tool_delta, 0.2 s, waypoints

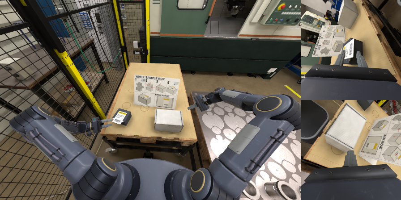R 298 610 463, -62 78 11, -38 -42 82, 0. L -318 710 396, 85 32 41, -14 91 -40, 36. Base. Head 5 48. Camera 952, 0 75 67, 100 0 0

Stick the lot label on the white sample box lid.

R500500500500500500503 L501502520500500500500 B500500500
